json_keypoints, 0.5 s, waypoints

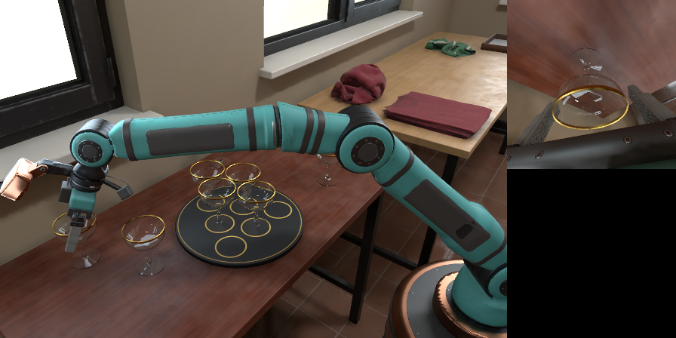R 699 870 853, 17 37 -91, -91 41 0, 110. Camera -98 1019 1428, 65 -56 -52, -66 -75 -1
{"arm": {"points": [679.0, 825.2, 962.2, 758.5, 843.1, 852.7, 639.9, 896.6, 852.7]}}

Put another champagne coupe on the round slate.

{"arm": {"points": [679.3, 825.0, 961.7, 747.4, 848.1, 852.2, 651.7, 891.3, 852.1]}}
